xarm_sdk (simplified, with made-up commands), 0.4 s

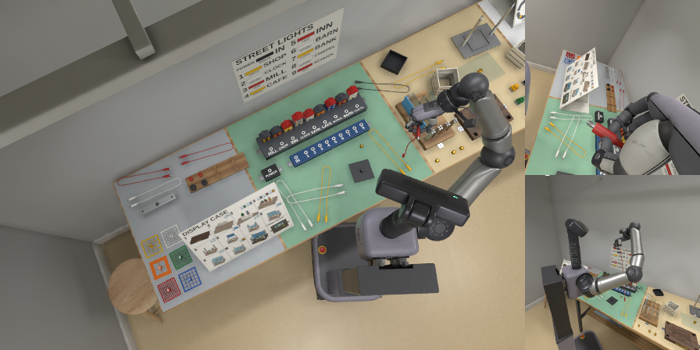R 318 -86 586, -32 4 -95, 13 99 0, 2, tips 16 28 90, 16 46 91, 5 38 53, -8 37 47. Base. Camera -98 293 1687, 27 8 -96, -4 -100 -9
arm.set_servo_cartesian([318.3, -86.2, 585.8, 179.8, -18.7, 172.5])
arm.set_gripper_position(18)
arm.move_thumb(15.9, 28.1, 90.3)
arm.move_index(15.6, 46.4, 91.2)
arm.move_middle(5.3, 38.4, 52.6)
arm.move_ring(-8.4, 36.8, 47.0)
base.move(0.0, 0.0, 0.0)

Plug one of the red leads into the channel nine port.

arm.set_servo_cartesian([318.4, -85.7, 585.8, 179.9, -18.7, 172.5])
arm.set_gripper_position(0)
arm.move_thumb(17.0, 38.1, 85.5)
arm.move_index(17.7, 37.4, 86.0)
arm.move_middle(5.3, 38.4, 52.8)
arm.move_ring(-8.3, 36.8, 47.0)
base.move(12.0, -7.6, -5.0)
